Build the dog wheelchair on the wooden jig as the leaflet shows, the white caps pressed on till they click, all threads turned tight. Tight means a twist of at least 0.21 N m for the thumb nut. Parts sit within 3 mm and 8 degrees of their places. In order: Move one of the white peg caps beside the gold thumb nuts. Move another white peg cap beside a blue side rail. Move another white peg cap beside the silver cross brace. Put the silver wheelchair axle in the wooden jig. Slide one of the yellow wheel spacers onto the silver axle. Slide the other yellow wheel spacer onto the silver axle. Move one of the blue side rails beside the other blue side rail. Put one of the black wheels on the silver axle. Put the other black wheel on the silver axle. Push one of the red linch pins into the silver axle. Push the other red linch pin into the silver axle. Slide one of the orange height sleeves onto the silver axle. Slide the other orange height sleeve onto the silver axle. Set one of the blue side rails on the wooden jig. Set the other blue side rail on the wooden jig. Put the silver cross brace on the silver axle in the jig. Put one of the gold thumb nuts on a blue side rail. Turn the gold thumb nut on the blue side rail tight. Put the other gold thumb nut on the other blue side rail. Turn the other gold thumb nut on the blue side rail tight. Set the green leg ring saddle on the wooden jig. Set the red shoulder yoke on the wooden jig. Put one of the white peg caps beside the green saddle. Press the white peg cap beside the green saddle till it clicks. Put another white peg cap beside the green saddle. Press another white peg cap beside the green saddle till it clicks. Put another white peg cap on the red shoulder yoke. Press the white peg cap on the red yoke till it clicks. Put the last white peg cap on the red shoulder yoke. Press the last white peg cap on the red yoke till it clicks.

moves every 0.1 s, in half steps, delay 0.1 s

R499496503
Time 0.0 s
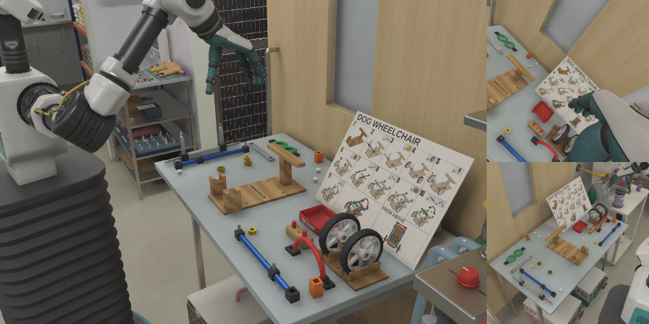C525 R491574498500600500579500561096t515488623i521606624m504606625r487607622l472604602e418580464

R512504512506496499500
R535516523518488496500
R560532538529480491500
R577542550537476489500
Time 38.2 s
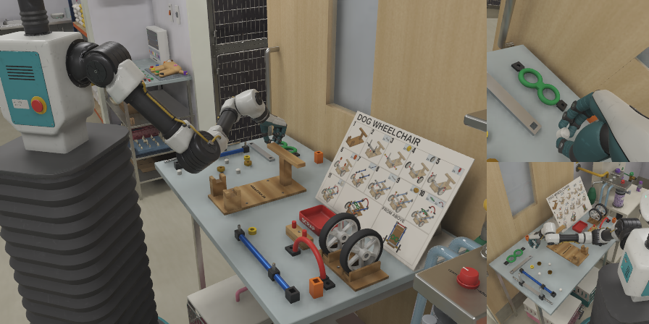C525 R517668634502600507578494562008t516535624i524560625m506556625r490542556l478542551e462633543

R458556482486502504500
R484546490
R498538496
R500534500
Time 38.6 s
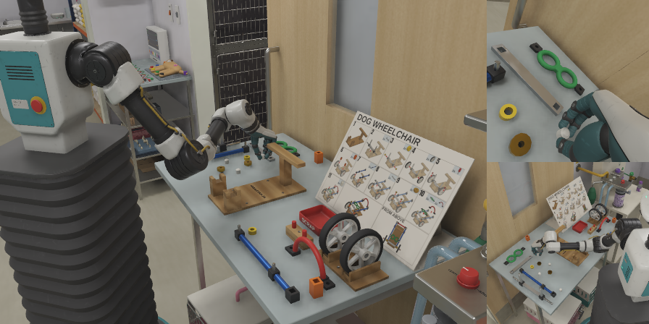C525 R510680632500600500579500562008t516535624i524560625m506556625r490542556l478542551e452640546

R498526501
R496518502
R497510499
hold
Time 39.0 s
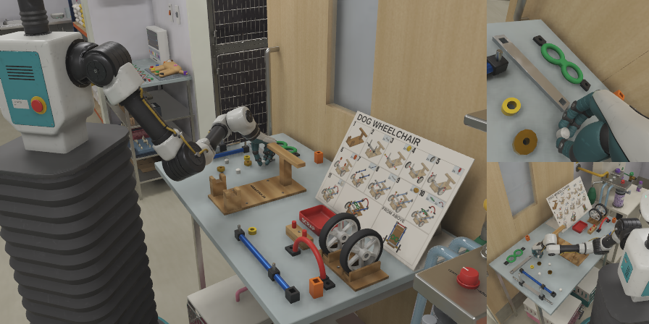C525 R510685632500600500579500562008t516535624i524560625m506556625r490542556l478542551e451641546

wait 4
R498496501
hold
hold
Rt499504499i500498499m500498499
R498496501t500499500i500499500m500499500
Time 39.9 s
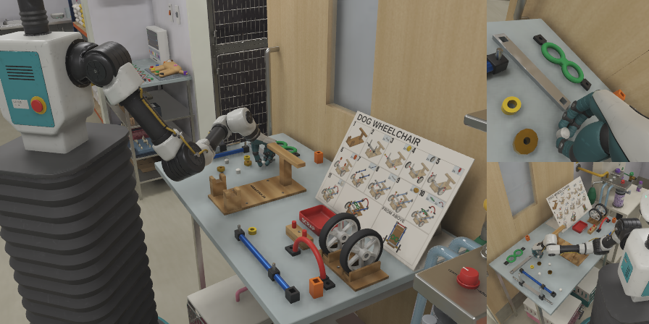C525 R510685632500600500579500562008t516535624i524560625m506556625r490542556l478542551e451641546

Rt500498500i500502500m500502500
Rt500496500i500505500m500504500
Rt500493500i500509500m500511500r500499502l500499501
Rm500511500r500497503l501497503
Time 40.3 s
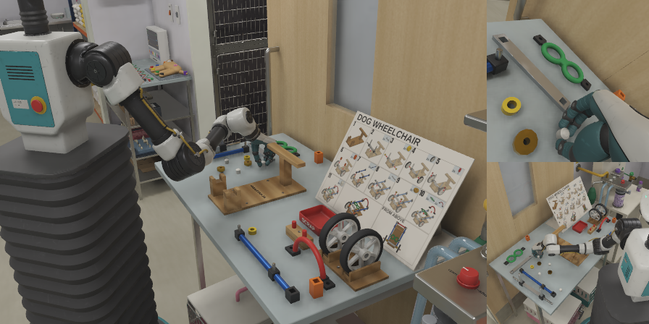C525 R510685632500600500579500562013t516532624i524562625m506558625r490542556l478542551e451641547

Ri500502501m500507500r500499506l500499504
Rt499499500l501498504
R498486501r500500503l501499506
R498468501r500500502
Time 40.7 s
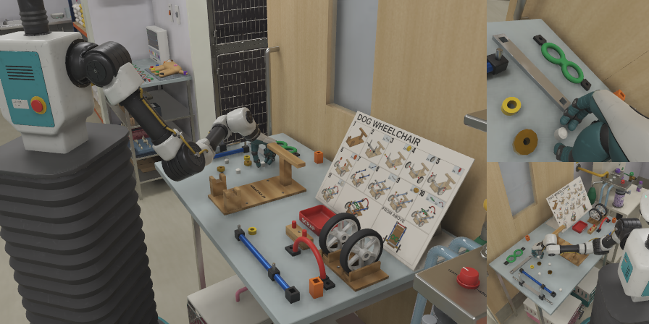C525 R510685632500600500579500562027t516526624i524568626m506568625r490540561l478540555e451641547

R498452501r500500502
R499448498r500500502
R497458499r500500502
R497476499r500500502
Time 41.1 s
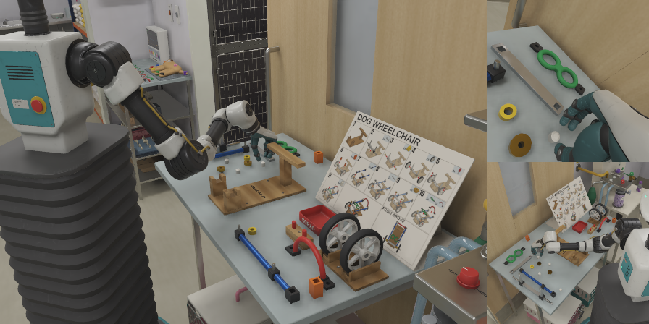C525 R510678632500600500579500562026t515527624i524567626m506568625r490540564l479539559e453640546

hold
hold
R498498501
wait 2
R495472503500498500500t500493500i500507500m500506500
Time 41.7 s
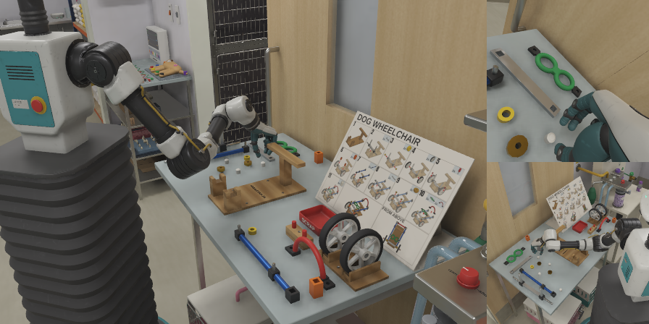C525 R510675632500600500579500562026t515527624i524567626m506568625r490540566l479539559e454639545

R487450506500492500500
R468448517500480500500
R450464526500468500500
R440478533500460500500
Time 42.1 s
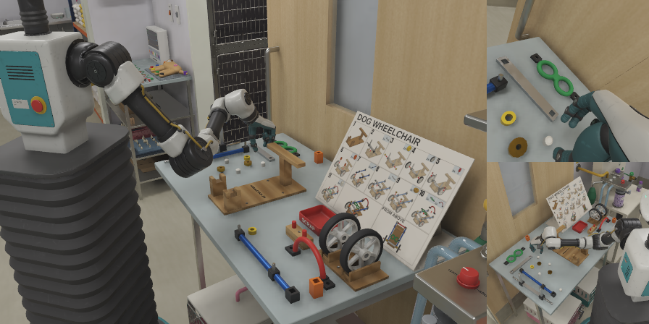C525 R506668634500600500573500569039t515520624i524574626m506574625r490540566l479539559e456638546

R438486534500458500500
R440492533500458500500
R440494533500458500500
R440496533500458500500
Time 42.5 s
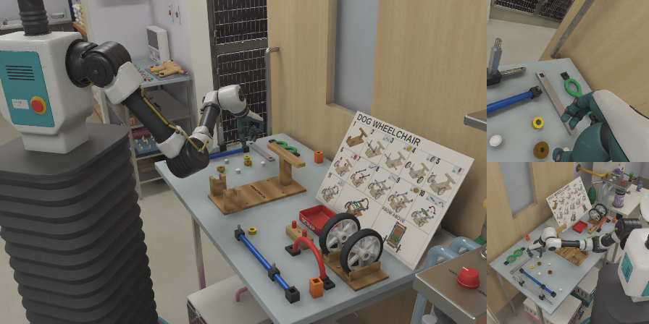C525 R494665641500600500550500587039t515520624i524574626m506574625r490540566l479539559e452640549

R440498533500458500500
R438498534500458500500
R440496533500460500500
R440496533501460502500
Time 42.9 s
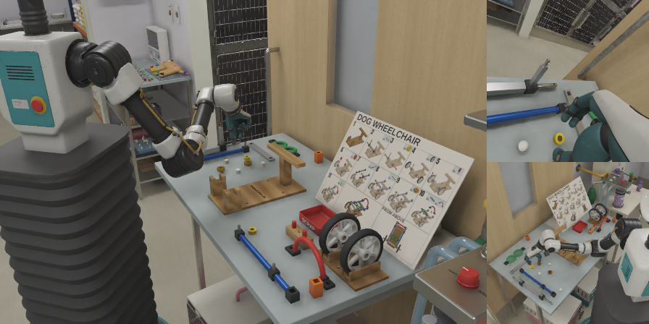C525 R484665646500600500526500597039t515520624i524574626m506574625r490540566l479539559e448642554

R440496533501460502500
R440498533500458500500
R440498533500458500500
R439498531500458500500
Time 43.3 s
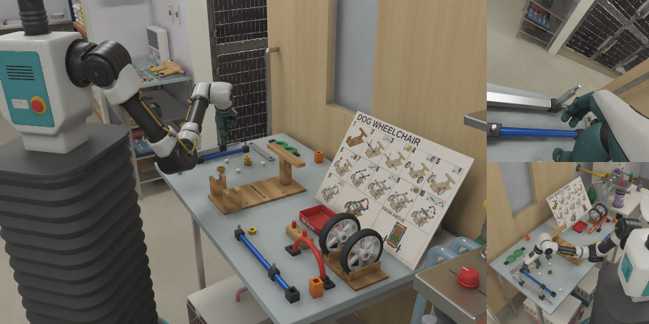C525 R471665654500600500494500600039t515520624i524574626m506574625r490540566l479539559e442644564

R439498531500460500500
R440500533500460500500
R442506532501460502500
R450512526500466500500
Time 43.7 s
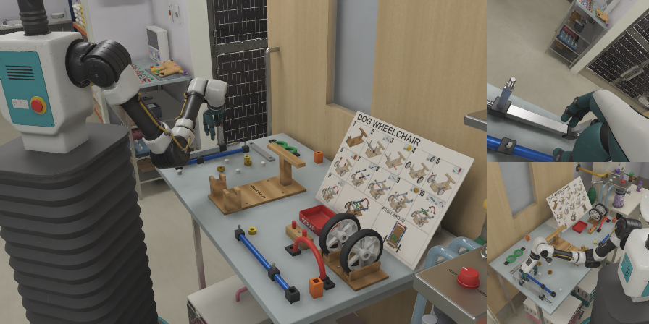C525 R460666659500600500469500595039t515520624i524574626m506574625r490540566l479539559e437644571

R458518520500472500500
R474522510500484500500
R488520503
R497512499
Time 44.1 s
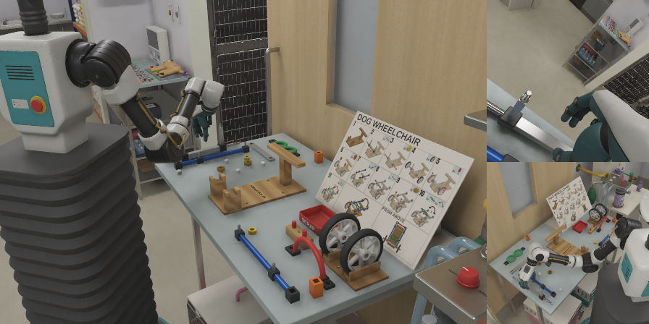C525 R452670664500600500451500587039t515520624i524574626m506574625r490540566l479539559e431643577

R499502498500500500500
hold
hold
R497518499
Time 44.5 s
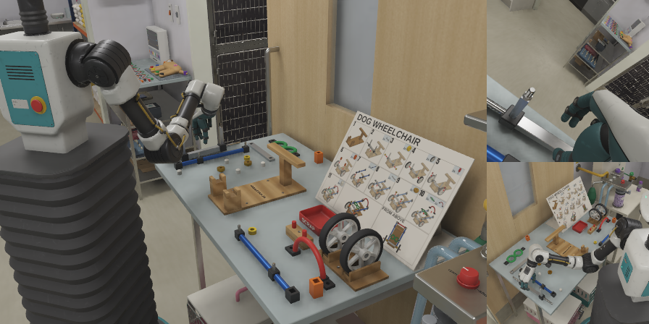C525 R452672664500600500451500587039t515520624i524574626m506574625r490540566l479539559e431643577

R497540499
R496552497
R499544498
R499536498
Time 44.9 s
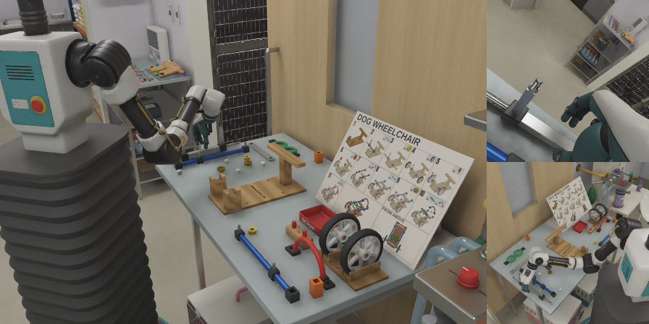C525 R452680664500600500451500587039t515520624i524574626m506574625r490540566l479539559e430644575

R499526498
R497514499
hold
R497496499
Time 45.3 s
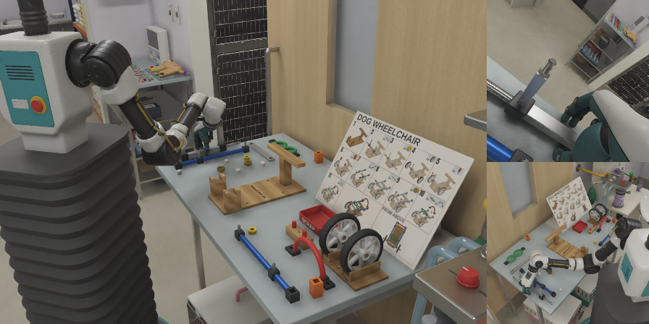C525 R452685664500600500451500587039t515520624i524574626m506574625r490540566l479539559e430644575

Rt500505500i500494500m500495500
hold
Rt500505500i500494500m500495500
Rt500504500i500494500m500495500
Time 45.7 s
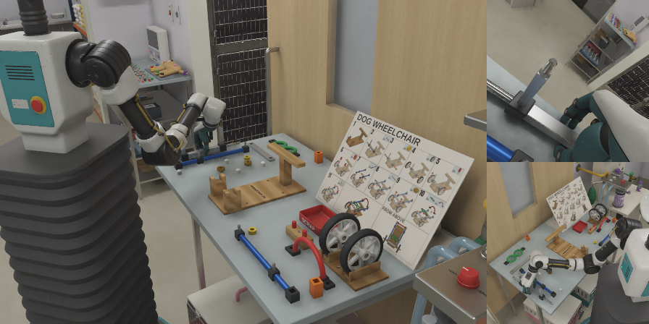C525 R452685664500600500451500587031t515524624i524569626m506570625r490540566l479539559e430644575

Rt500504500i500494500m500495500
Rt500504500i500494500m500495500
Rt500504500i500494500m500495500
Rt500504500i500498499m500495500
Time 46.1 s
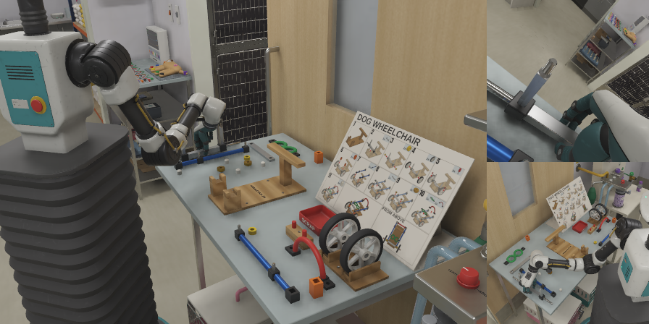C525 R452685664500600500451500587021t515528624i524563626m506564625r490540566l479539559e430644575

Rt500504500m500495500
Rt500501499i499497499m500499499
Rt501512496i498491498m500495497r500500499l500500499
Rt502523492i498486496m500490495r500500497l500500498
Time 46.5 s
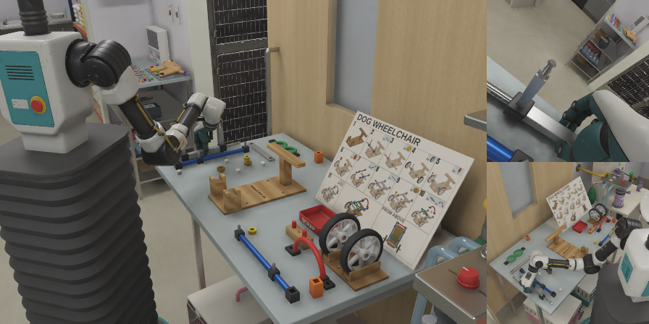C525 R452684664500600500451500587018t515529624i524561625m506562626r490540566l479539559e430644575

R497496499t503531487i497483494m499486493l501500497
R497488499m499487494r500500497
R497476499r500500497l501501497
R498460501t504529488m500487494
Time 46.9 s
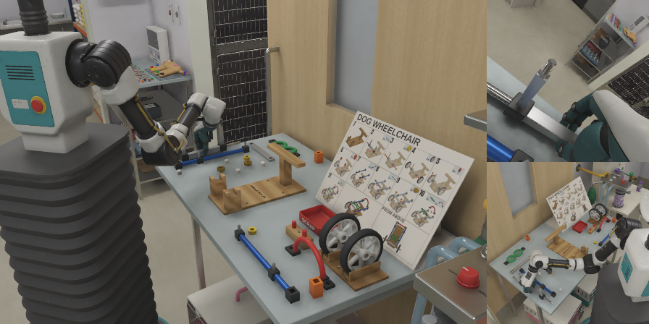C525 R452684664500600500451500587014t514531624i523560626m505560625r490540562l479539556e430644575

R498452501r500500497l500500498
R497462499r500500497l500500498
hold
hold
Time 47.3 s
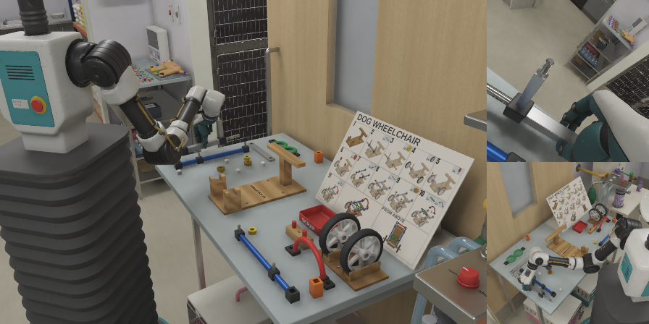C525 R452677664500600500451500587014t515531624i523560626m506560625r491540559l479539554e431644576

R497494499r499501498l500501498
hold
R504482498500502500500
R513464498500508500500
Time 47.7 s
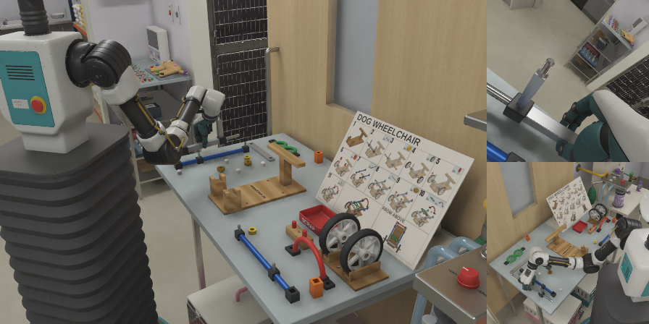C525 R452677664500600500451500587014t515531624i523560626m506560625r490541557l479541552e431644576

R531450496500516500500r500502499l500501499
R552446493500528500500
R568456490500534500500
R573466490502538499500
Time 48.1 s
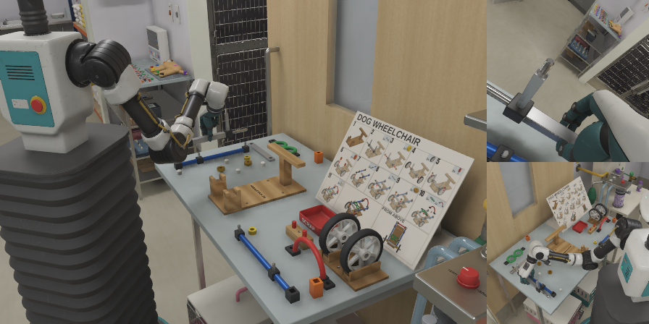C525 R462668663500600500466500594014t515531624i523560626m506560625r490542556l478542551e438642574

R574478492502538499500
R571486491500536500500
R573490490500536500500
R573492490502538499500
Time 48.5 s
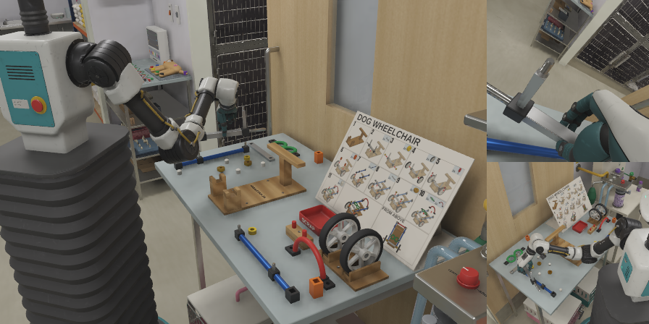C525 R476665661499600500488500599014t515531624i523560626m506560625r490542556l478542551e444640571

R573494490501538497500
R573496490499538498500
R572496493500538500500
R574496492502538499500
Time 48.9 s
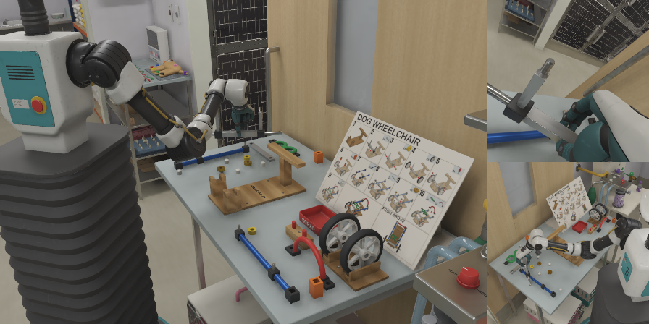C525 R493665660499600500518500598014t515531624i523560626m506560625r490542556l478542551e451637569

R566496491502534499500
R556492491501528497500
R539490495499522498500
R524490495499514498500
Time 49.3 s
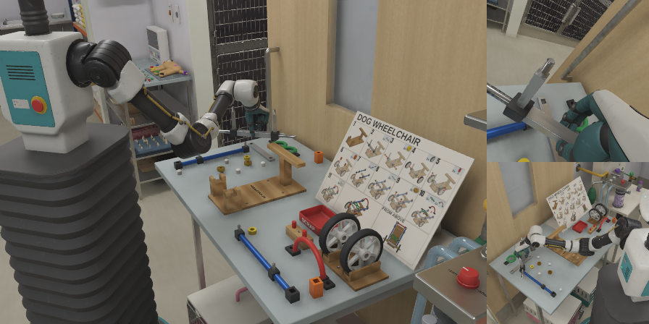C525 R504666659500600501536499593014t515531624i523560626m506560625r490542556l478542551e454635569

R514492496500508500500
hold
hold
hold
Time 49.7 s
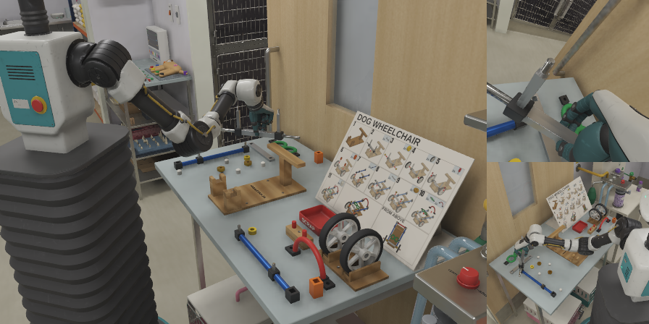C525 R507665658499600501541499591014t515531624i523560626m506560625r490542556l478542551e455634570

hold
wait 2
R495494498
hold
hold
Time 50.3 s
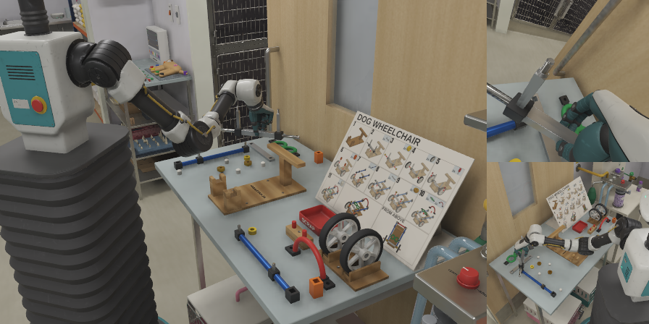C525 R507665658500600501541499591014t515531624i523560626m506560625r490542556l478542551e455634570

hold
hold
B495498503
B487495509
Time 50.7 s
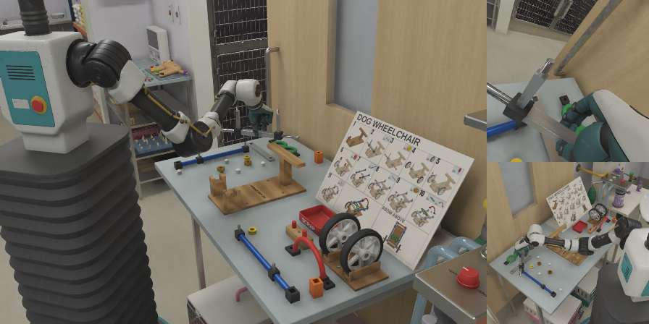C525 R507665658500600501541499591014t515531624i523560626m506560625r490542556l478542551e455634570

B478491516
B469487521
B462484525
B457481529
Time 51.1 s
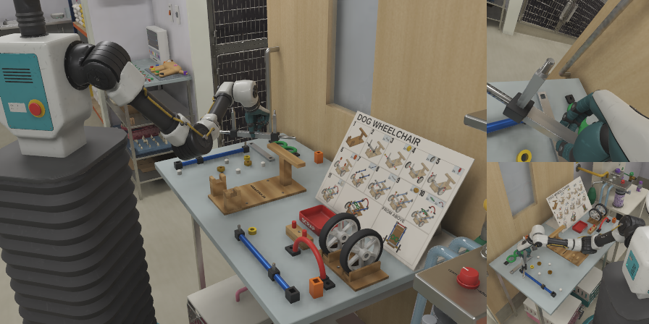C525 R502665654499600501536500593014t515531624i523560626m506560625r490542556l478542551e455634564

B454479532
B452479533
B452480533
B455480531
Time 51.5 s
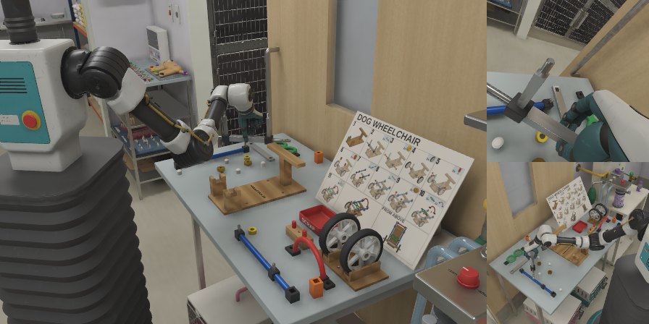C525 R495665645499600501527499596014t515531624i523560626m506560625r490542556l478542551e457634552

B460482528
B465485524
B472488519
B481492513
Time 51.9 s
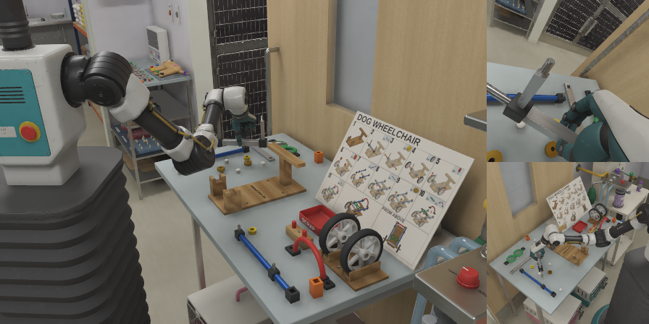C525 R490665636499600501520499598014t515531624i523560626m506560625r490542556l478542551e459634540

B489496508
hold
hold
hold
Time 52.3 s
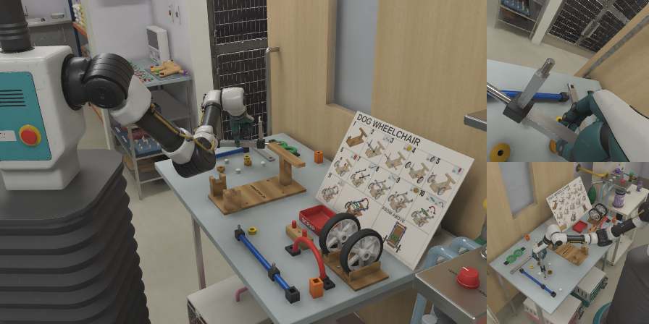C525 R488665635499600501518499598014t515531624i523560626m506560625r490542556l478542551e459634537

hold
hold
hold
hold
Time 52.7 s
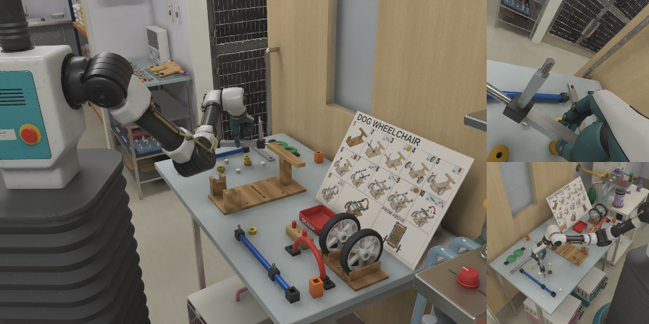C525 R489665635499600501518499598014t515531624i523560626m506560625r490542556l478542551e460634537

hold
hold
R499472507504502500500
R499448512511504499500
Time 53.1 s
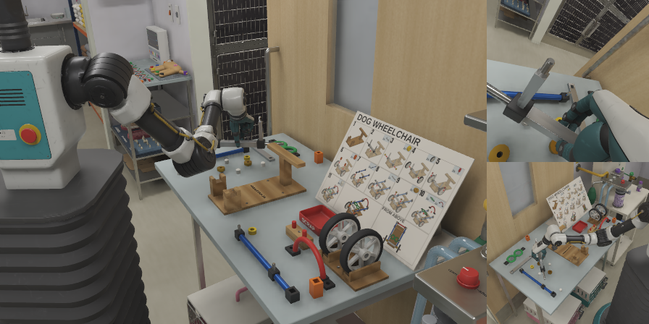C525 R488665635499600501518499598014t515531624i523560626m506560625r490542556l478542551e460634537

R496418502515510499500
R491406480515518499500
R488406455512528501500
R484420434510534502500
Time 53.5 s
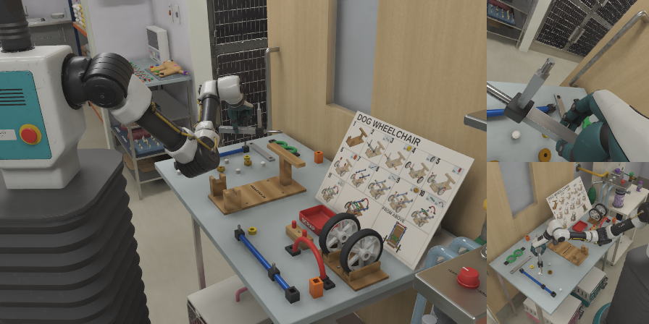C525 R488650635500599511527490596014t515531624i523560626m506560625r490542556l478542551e462634535

R485442421506536504500
R484458415504536505500
R483474413503538505500
R483484408503538505500
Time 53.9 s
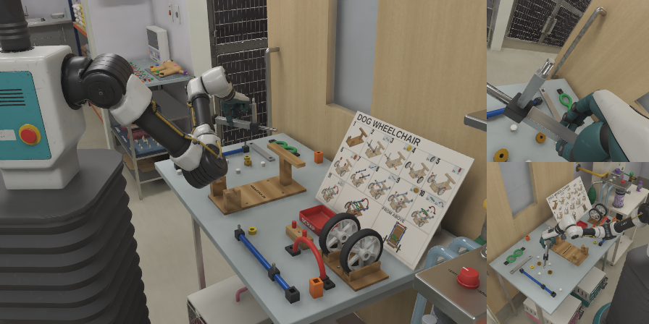C525 R485639619501599515550486586014t515531624i523560626m506560625r490542556l478542551e468635523

R481496405500538504500
R482506402498538505500
R482518400496536506500
R483528399496536506500
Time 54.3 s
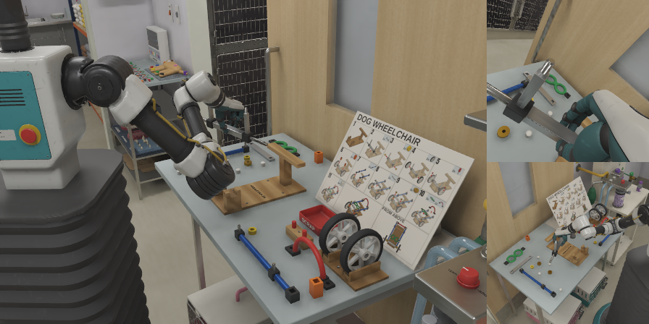C525 R482640600501599516571488569014t515531624i523560626m506560625r490542556l478542551e473634507

R482538402494534505500
R483548408493532503500
R484560415490526502500
R487568422488522503500
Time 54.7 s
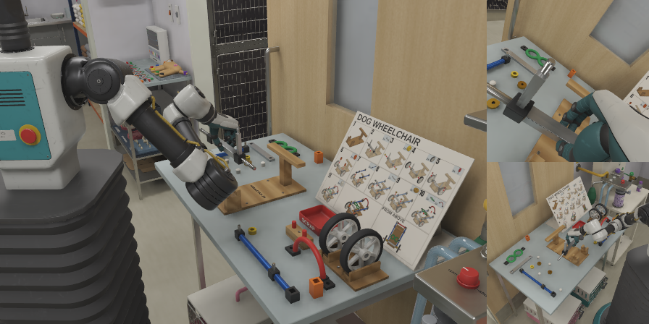C525 R479650579502599512586493550014t515531624i523560626m506560625r490542556l478542551e473632486

R489564439487514502500
R492554455487510502500
R493538472489504501500t503528489i498484494m499486493r500501500
R497522484
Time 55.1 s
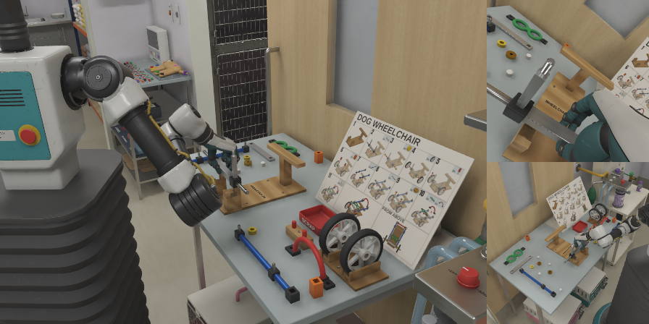C525 R478661568501600505590497544014t515531624i523560626m506560625r490543556l478542551e466635479

R496508495496500500500
R496500500
hold
hold
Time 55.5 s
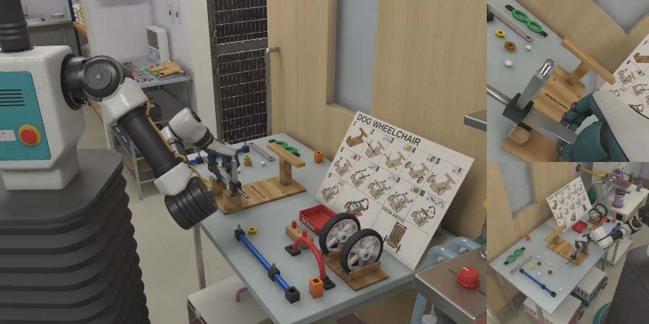C525 R478663567501600503590498544014t514531624i524560626m506560625r490543556l478542551e464636477

hold
hold
R498498505
hold
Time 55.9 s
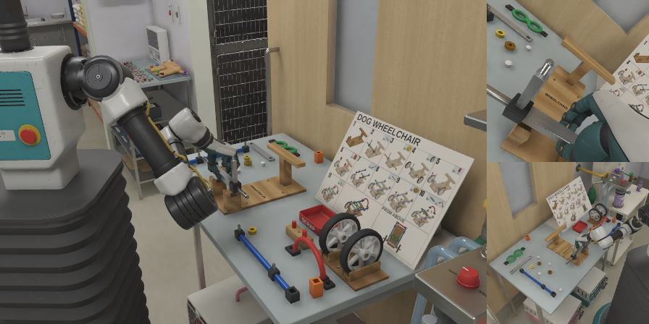C525 R478663567501600502590498544014t514531624i524560626m506560625r490543556l478542551e464636477

hold
hold
R495496503501502497500
R495498503503504496500
